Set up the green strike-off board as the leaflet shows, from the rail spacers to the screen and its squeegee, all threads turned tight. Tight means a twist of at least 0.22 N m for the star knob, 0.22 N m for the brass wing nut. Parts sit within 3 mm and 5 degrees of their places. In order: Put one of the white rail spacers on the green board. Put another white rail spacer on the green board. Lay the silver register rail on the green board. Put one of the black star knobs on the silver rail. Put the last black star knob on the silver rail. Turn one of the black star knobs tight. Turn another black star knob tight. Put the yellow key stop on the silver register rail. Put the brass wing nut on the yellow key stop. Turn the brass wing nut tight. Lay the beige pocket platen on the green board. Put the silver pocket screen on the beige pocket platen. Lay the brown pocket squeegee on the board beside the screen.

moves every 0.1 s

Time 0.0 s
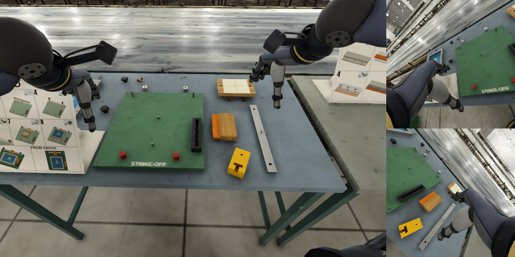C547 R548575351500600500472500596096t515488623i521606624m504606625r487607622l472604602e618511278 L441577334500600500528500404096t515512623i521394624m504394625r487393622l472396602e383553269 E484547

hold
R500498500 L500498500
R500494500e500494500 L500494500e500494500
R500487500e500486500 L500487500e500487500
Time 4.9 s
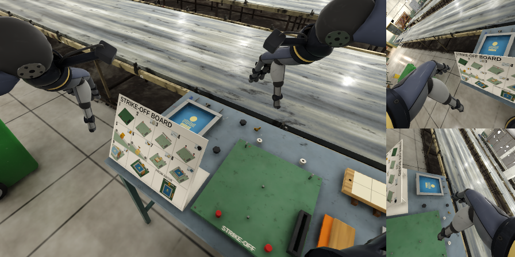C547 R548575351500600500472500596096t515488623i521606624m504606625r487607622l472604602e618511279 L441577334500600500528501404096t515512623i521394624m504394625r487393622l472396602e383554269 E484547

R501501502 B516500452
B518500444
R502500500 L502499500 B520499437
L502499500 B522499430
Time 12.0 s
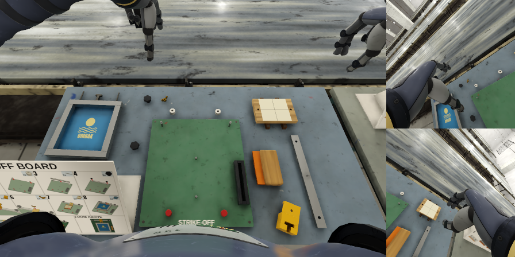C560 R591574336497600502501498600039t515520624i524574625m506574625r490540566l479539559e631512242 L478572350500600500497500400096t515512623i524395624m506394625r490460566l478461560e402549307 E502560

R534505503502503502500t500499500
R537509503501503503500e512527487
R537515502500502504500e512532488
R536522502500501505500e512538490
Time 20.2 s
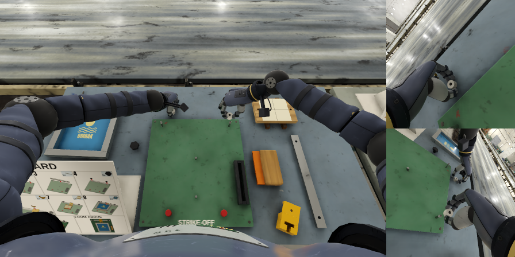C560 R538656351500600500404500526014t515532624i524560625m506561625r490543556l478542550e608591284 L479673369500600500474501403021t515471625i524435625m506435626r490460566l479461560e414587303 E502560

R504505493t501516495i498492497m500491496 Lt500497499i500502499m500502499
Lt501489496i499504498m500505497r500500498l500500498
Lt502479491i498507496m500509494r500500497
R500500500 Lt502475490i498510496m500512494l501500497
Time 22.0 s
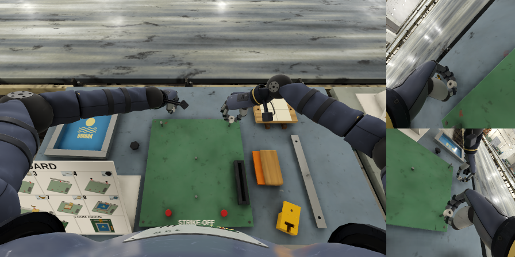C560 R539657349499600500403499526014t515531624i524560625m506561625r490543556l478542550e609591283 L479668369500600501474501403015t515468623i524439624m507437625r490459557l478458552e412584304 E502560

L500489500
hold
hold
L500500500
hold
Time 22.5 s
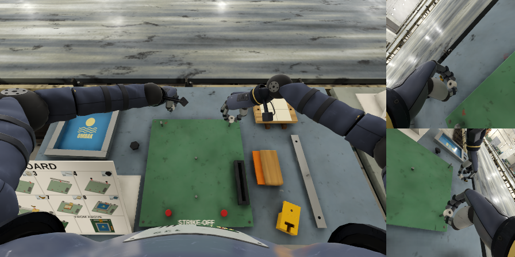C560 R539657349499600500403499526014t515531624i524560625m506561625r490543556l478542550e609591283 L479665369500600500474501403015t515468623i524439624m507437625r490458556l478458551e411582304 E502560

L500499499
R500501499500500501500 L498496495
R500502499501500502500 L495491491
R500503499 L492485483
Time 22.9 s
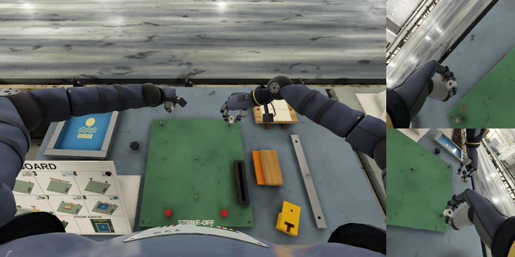C560 R539658348497600501403497526014t515531624i524560625m506561625r490543556l478542550e609591282 L478662366500600501474501403015t515468623i524439624m507437625r490458556l478458551e409582303 E502560

R500504499 L489481475
R500507499 L488483473t501483495m499511496r500499499
R499510499 L488487474t502481493i499507498m499512495
R499514500 L489494475499500501500t502478492i499508497m499513494e483495489
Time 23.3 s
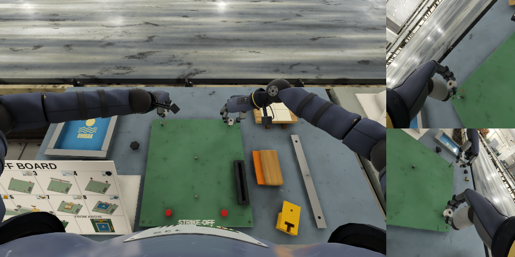C560 R539662348497600501403497526014t515531624i524560625m506561625r490543556l478542550e609593282 L473656355500600501474501403014t516467623i524439624m506437625r490457556l478458551e399579298 E502560

R500516501 L490500477t502477491i498509497m499514494e486497490
R501516500 L493504484t501481493i498507498m499512495e492500493
R500515499 L497505492500500500500t501485495i499505499m499510496
R500509500 L499504497
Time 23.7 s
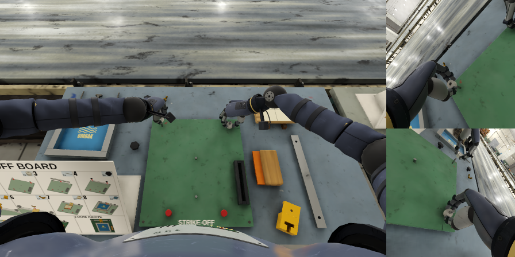C560 R539668348497600501403497526014t515531624i524560625m506561625r490543556l478542550e606596282 L470657349500600501474501403015t516467623i524439625m506437625r490457555l478458551e394579295 E502560

L500502499
Rt502520494i498490497m500490496 Lt500485495
Rt503523492i497489496m500489495
Rt502518494i498491497m500491496
Rt501506498i499497499m500497499 L500500500
Rt500499500i501501500m500501500 L500501500500500499500
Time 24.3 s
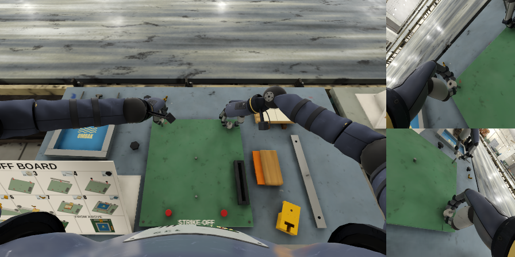C560 R539668348497600501403497526015t515531624i524560625m506561625r490543556l478542550e606596282 L470657348500600501474501403015t516467623i524439625m505437625r490457555l478458551e394579295 E502560

Rt500498500i500502500m500502500 L500503500
Rt500497500i500503500m500503500 L499504500
Rt500496500i500504500m500504500 L500507500
Rt500495500i500506500m500507500r500498504l500499503 L500511500
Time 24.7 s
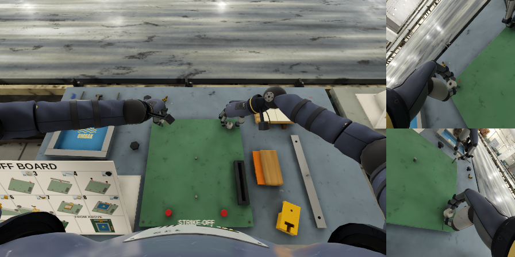C560 R539669348497600501403497526021t515528624i524564625m506564625r490543556l478542550e605596282 L470660348501600501474501403015t516467623i524439625m505437625r490457555l478458551e395580294 E502560

Rm500505500r500499504 L500514500501500500500
R500499500t500495500r500498507l501498506 L500516500
R500494500t500496501l500499503 L500516500
R500488500t500500501r500500504 L500515500
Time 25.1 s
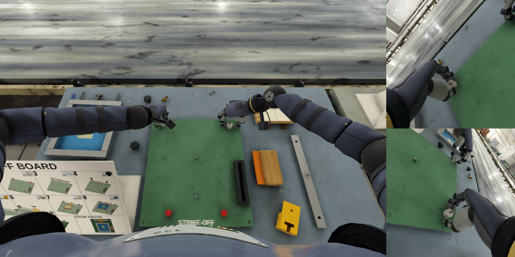C560 R539668348497600501403497526031t515523624i524568625m506569625r490541563l479540556e606596282 L470666348500600501474501403015t516467623i524439625m505437625r490457555l478458551e396584293 E502560

R502480499r500500502l500500502 L501508499
R505476495t500497500i500506500m501505500r500500502 L500502499t499485495
R515482488500498500500t500493499i500509500m501508500
R525490480500497500500r500500502l500500502 L500500500
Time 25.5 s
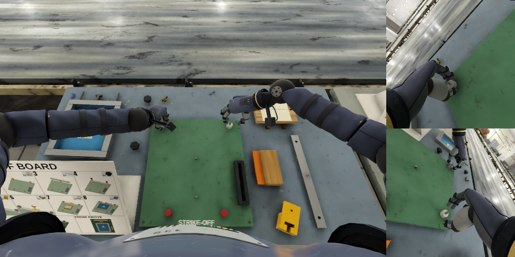C560 R543659346497600501403497525038t515520624i524573625m506573625r490541565l478540558e612592280 L470669348501600501474502403015t515468623i524439625m505437625r490457555l478458551e397585293 E502560

R533497474499496499500t500496500m500504500
R536501471499496499500
R537501471499496500500e525486474
R537501472499496500500l501499501
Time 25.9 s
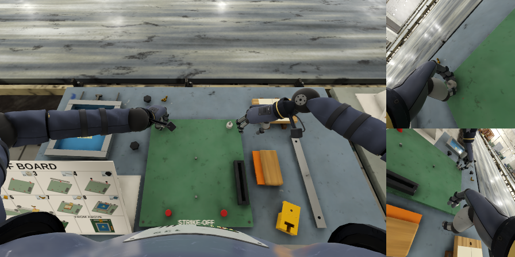C560 R558658334498600501402498519046t514516624i524577625m506577625r490541566l478540559e623586268 L470668348501600502474502403015t515468623i524439625m505437625r490457555l478458551e397585293 E502560

R535502473499496500500
R534501473500496500500
R535501472500496499500
R536501472499496499500
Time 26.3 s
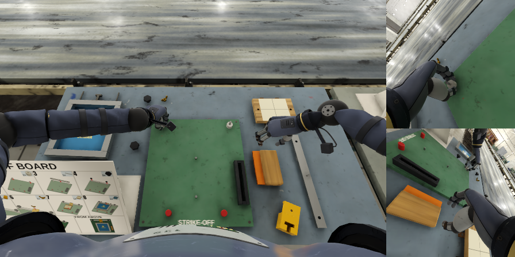C560 R574659322499600501401499513046t514516624i524577625m506577625r490541566l479539560e631580257 L470668348501600502474502403015t515468623i524439625m505437625r490457555l478458551e397585293 E502560

R537501471499495500500
R538500471499495500500
R537500471500496499500
R537500471500496499500
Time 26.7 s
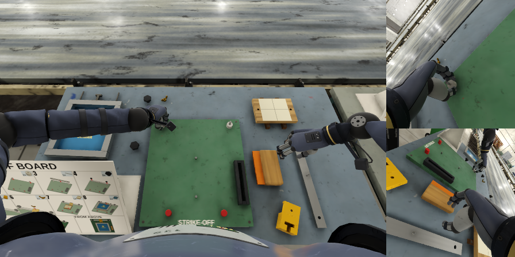C560 R590659309499600500400499506046t514516624i524577625m506577625r490541566l479539560e636572246 L470668348501600502474502403015t515468623i524439625m505437625r490457555l478458551e397585293 E502560

R536500472499496499500
R533502474499496500500
R524504481
R514505489500499499500
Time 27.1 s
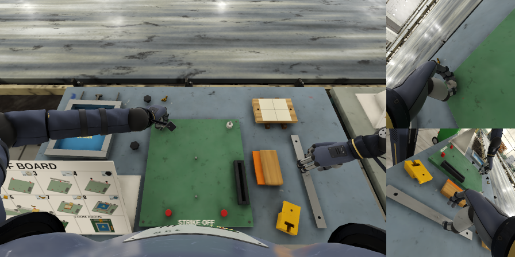C560 R604659298500600500400500501046t514516624i524577625m506577625r490541566l479539560e639564240 L470668349501600502474502403015t515468623i524439625m505437625r490457555l478458551e397585293 E502560

R506504496500499499500
R501502499
hold
hold
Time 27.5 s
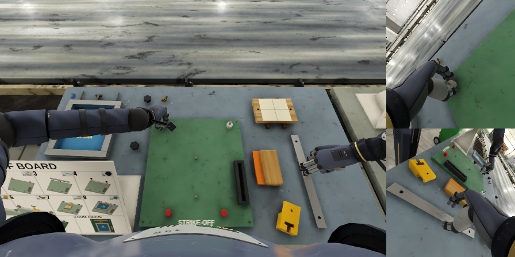C560 R606661297500600500400500500046t514516624i524577625m506577625r490541566l479539560e639564239 L470668348501600502474502403015t515468623i524439625m505437625r490457555l478458551e397585293 E502560

R499506500 Lt500493498i499503499m500505498
R499513499 Lt500501500i500501500m500501500
R499521499499500500500 Lt500501500i500498500m500498500
R500526500 Lt500502500i500497500m500497500
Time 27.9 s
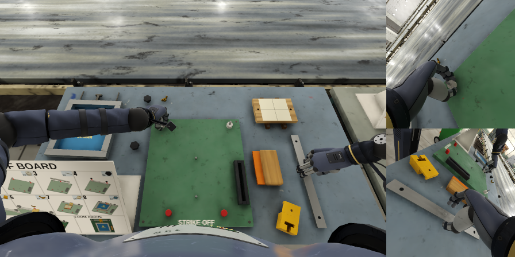C560 R606668296500600499400500500046t514516624i524577625m506577625r490541566l479539560e638568241 L470668349501600502474502403018t515470624i524438625m505435625r490457555l478458551e397585293 E502560

R500522500e496512507 Lt500503500i500495500m500496500
R500514499t501505500i500496500m500496500 Lm500497500
R500506500t501512500i500489500m500488500 Lt500503500
Rt500512500i500489500 Lt500503500
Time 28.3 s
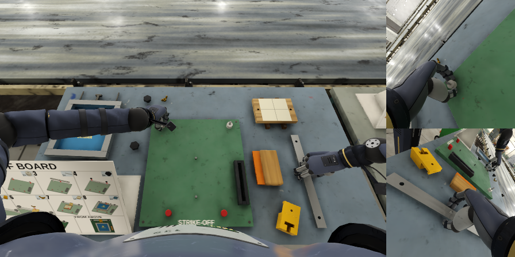C560 R606673296500600499400500500033t515522625i524571625m506570625r490541566l479539560e637572243 L470668348500600502474502403025t515472624i524434625m505432625r490457555l478458551e397585293 E502560

Rt500512500i500489500m500488500 Lt500502500
Rt500504499i499499500m500498499r500500499l500500499
Rt502516495i498495498m499493497r500500497l500500498 Lt500499500
Rt503528489i498489496m499489494l500500497
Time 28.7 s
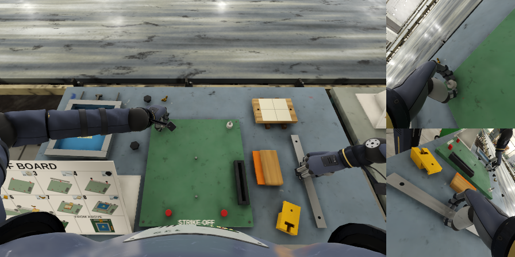C560 R606673296500600499400500500025t515527624i523567625m506567625r490541565l479539559e637572243 L470668348501600501474502403026t515473624i524434625m505432625r490457555l478458551e397585293 E502560

Rt503530488i498487495m499486493r500500497l501500497
Rt503531488i498484495m499484493r500500497 L500499500
Rt503530489l501501497 L499494500e499494503
Rr499500497 L499488500t500501500i500498500r500502502l500501502
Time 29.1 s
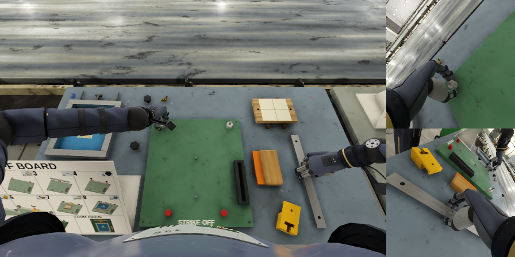C560 R606673296500600499400500500024t515528624i523567625m505567625r491541562l480539555e637572243 L470666348500600502474502403025t515473624i524434625m505432625r490457555l478458551e397584294 E502560

Ri499485496m500484494l500500498 L499480500t500502500r500501503
Rt503530488r500500497l500500498 L498473501500498500500m501499500r500502507l501502505
L490475501499493500500i500499500l501503504
L483479501499487500500l501502505
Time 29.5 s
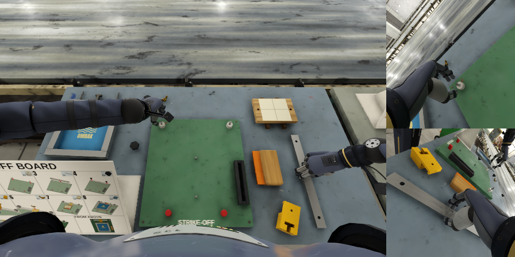C560 R606673296500600499400500500024t515528624i524567625m506567625r490540559l479539553e637572243 L467656349500600501482501402028t515474624i524432625m506431625r490460562l479461556e393579293 E502560

Rr500501498l500501499 L476482502500482500500t500501500r500500502l500501504
L471483503500479500500t500501501r500500502e490491494
L469482503499477500500r500500502
Rr499501499l500501499 L470481503499477501500r500500502
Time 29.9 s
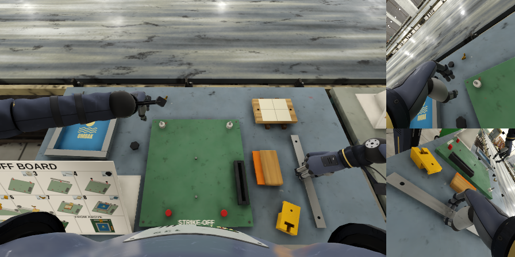C560 R606673296500600499400500500024t515528624i524567625m506567625r490541557l479540552e637572243 L454648350501600501514501401029t514476624i524432625m506431625r490460565l478461559e389576290 E502560

L471481503499479501500r500500502
L472482503499479500500
Rr500501499l500501499 L472482503499479500500
L473484502499480501500
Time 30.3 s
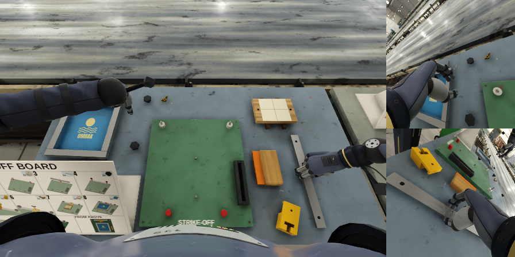C560 R606673296500600499400500500024t515528624i524567625m506567625r490542556l478542551e637572243 L442640351500600500545500411029t514475625i524432625m506431625r490460566l478461559e385573288 E502560

R500498500 L480490502500486501500
R500494500 L488497502500492500500e499497500
R500487500 L495500501500496500500e500498501
R499483500 Le500498501
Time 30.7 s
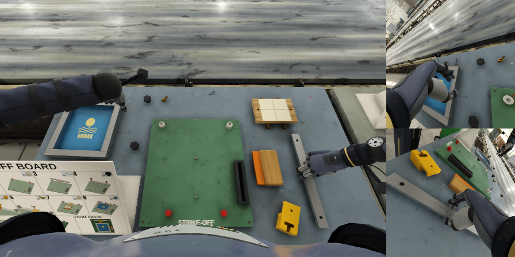C560 R606670296500600499400500500024t515528624i524567625m506567625r490543556l478542551e637571242 L437638352500600500555500417029t514475625i524432625m506431625r490460566l478461559e384572287 E502560

R499483500 L500500499
R500487500
R500493500
hold
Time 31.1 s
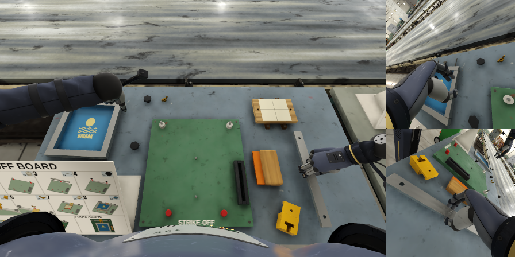C560 R606666296500600499400500500024t515528624i524567625m506567625r490543556l478542551e638567241 L437638352500600500555500417029t514475625i524432625m506431625r490460566l478461559e384572288 E502560

hold
R499495500 L503505508t501504500i500495500m500496500
R495490502500502500500 L507511519t501508500i500491500m500492500
R485487508500507500500 L511518532
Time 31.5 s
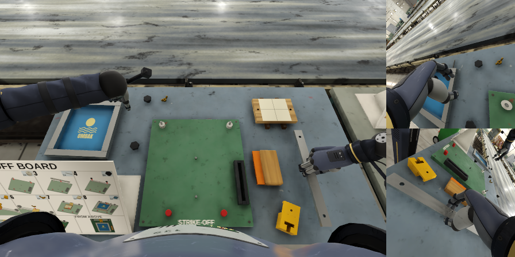C560 R604663297500600499400500503024t515528624i524567625m506567625r490543556l478542551e638566241 L439642358500600500555500417040t515480625i524426625m507426625r490460566l478461559e387573290 E502560

R473487514500512500500 L515524542t500505500m500495500
R462489520500516500500 L517526546e538513527
R455492523500519500500 L517525547e541511526
R452494524500521500500 L516525544
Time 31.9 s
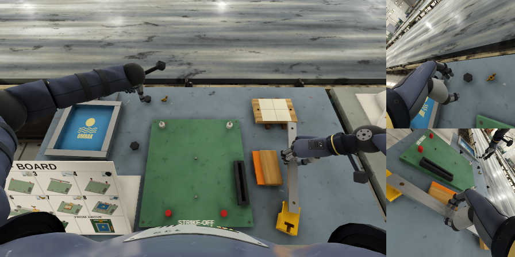C560 R587660306501600499404501528024t515528624i524567625m506567625r490543556l478542551e638567242 L447653377500600499555499417046t515483625i524423625m507423625r490460566l478461559e403579301 E502560

R452495524501522501500 L514524537
R453494523501521501500 L508514521
R455493522500520500500 L502504506
R454492522500520500500e487528516
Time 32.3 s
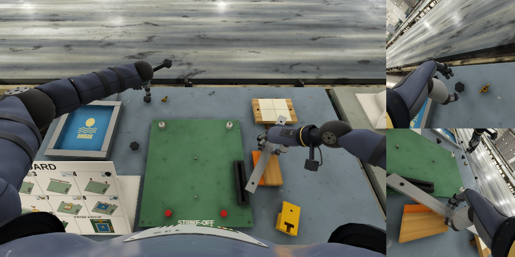C560 R566657316500600499417501556024t515528624i524567625m506567625r490543556l478542551e635575249 L450658385500600499555500417046t515484625i524423625m507423625r490460566l478461559e414583305 E502560

R452493522500521500500
R454493523501521500500
R456492524501521500500
R456492524500521501500
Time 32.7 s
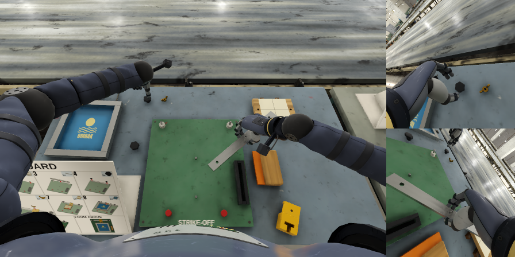C560 R546654327499600499439500579024t515528624i524567625m506567625r490543556l478542551e625591257 L450658385500600500555500417046t515484625i524423625m507423625r490460566l478461559e414583305 E502560

R454492524501522500500
R453492524501522499500
R452491524500522500500
R452491524500521500500
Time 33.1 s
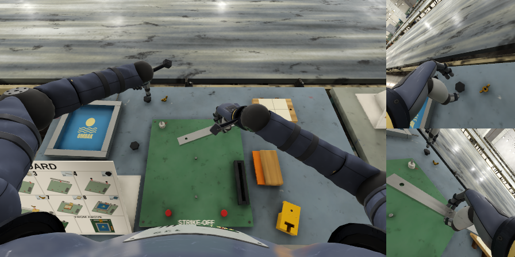C560 R525651338498600500468499595024t515528624i524567625m506567625r490543556l478542551e604608268 L450658385500600500555500417046t515484625i524423625m507423625r490460566l478461559e414583305 E502560

R452491524500521499500
R455492522500520499500
R459494520500519500500e444506523
R471498513500513500500e462500517
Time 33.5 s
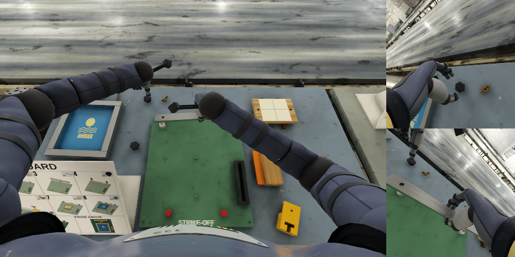C560 R506648348498600500497500600024t515528624i524567625m506567625r490543556l478542551e578615279 L450658385500600500555500417046t515484625i524423625m507423625r490460566l478461559e414583305 E502560

R484501507501506499500e482497511
R495502502501503500500t502529489i498484495m499483493e494498505
R500500500500501500500
hold
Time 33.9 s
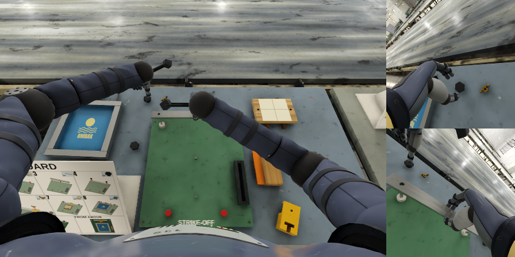C560 R504649349499600501501499600024t515528624i524566625m506567625r490543556l478542551e573614282 L450658385500600500555500417046t515484625i524423625m507423625r490460566l478461559e414583305 E502560

hold
R500507499501500500500
R500515498
R501515498
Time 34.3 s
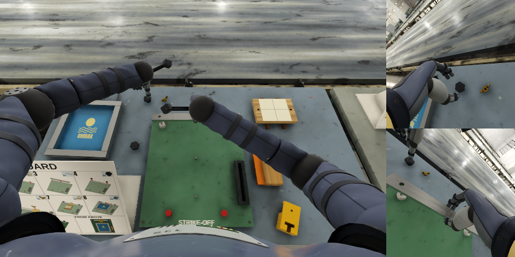C560 R504654348499600501501499600024t515528624i524566625m506567625r490543556l478542551e573615281 L450658385500600500555500417046t515484625i524423625m507423625r490460566l478461559e414583305 E502560

R500511500
R500511499
R500513499
R500514500
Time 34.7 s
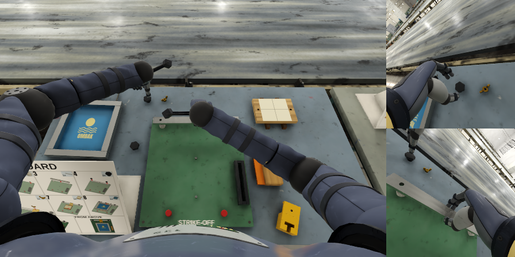C560 R504660348499600501501499600024t515528624i524566625m506567625r490543556l478542551e573616279 L450658385500600500555500417046t515484625i524423625m507423625r490460566l478461559e414583305 E502560

R500513500
R500511499
R500509499
R500505500
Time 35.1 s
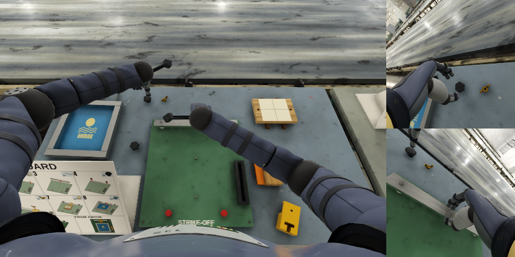C560 R504665348499600501501499600024t515528624i524566625m506567625r490543556l478542551e572617278 L450658385500600500555500417046t515484625i524423625m507423625r490460566l478461559e414583305 E502560

hold
hold
hold
R501501500t501515496i499492498m500491497 L500506500500499500500
Rt500501500i500500501m500499500 L500514500
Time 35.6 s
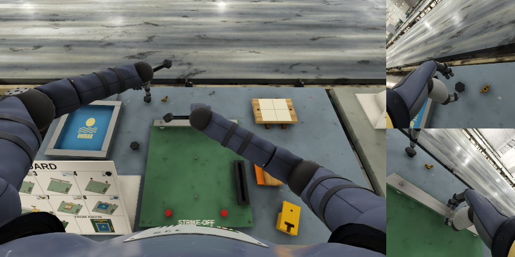C560 R504665349499600502501498600024t515527624i524566625m506567625r490543556l478542551e572617278 L450659385500600500556500417046t515484625i524423625m507423625r490460566l478461559e415583305 E502560

Rt500499500i500502500m500502500 L500522500
Rt500498500i500503500m500503500 L500526500
Rt500497499i500504499m500504499 L500522500
Rt500495500i500504500m500504500r500499502l500499501 L500514500t500494500i500503500m500504500
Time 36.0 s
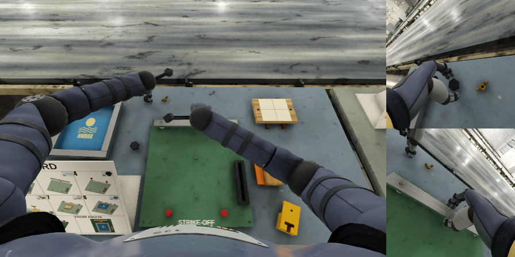C560 R504665349499600501501499600029t515525624i524569625m506569625r490543556l478542551e572617278 L450669385500600500556500417046t515484625i524423625m507423625r490460566l478461559e419588305 E502560

Rt500496500i500502500m500502500r500497503l501497503 L500506499t500486500i500511500m500512500
Rt500498500r500498506l500499504 Li500511500m500512500
Rr500499504l501498505 Lt500489500i500511500m500512500
Rt500501500r500500503l501499506 Lt500496499i499500500m500501499
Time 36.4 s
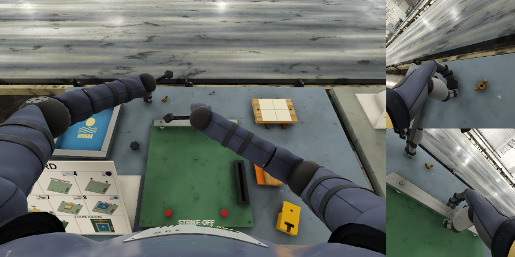C560 R504665349499600501501499600036t515521624i524572625m506572625r490540561l478540555e572617278 L450671385500600500556500417028t515475625i524432626m507432626r490460566l478461559e420589305 E502560

Rr500500502l501499504 Lt501487496i499502499m499504497r500500498l501500498
Rr500500502 L500501500t502477492i498506497m499508495r500500497
Rr500500502l500500501 Lt502477492i499510497m499511496l501499497
R500498499r500500502l500500501 Li499512497m500513496r500500497
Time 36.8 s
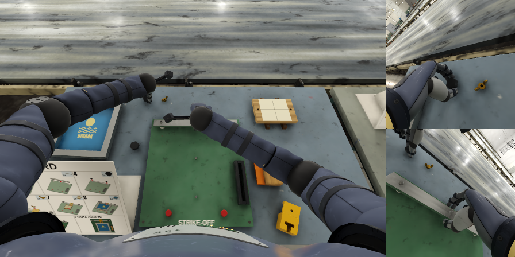C560 R504665349499600501501499600035t515522624i524572625m506572625r490540563l479539559e572617278 L450671385500600500556500417026t516472624i524430625m506431625r490460564l479461557e420589304 E502560

R500493499r500500502 Lr500500497l501500498
R501488500r500500502 Ll500500498
R505482499500497500500e511494505 Lr500500497l500500498
R512479495500493500500e522492504
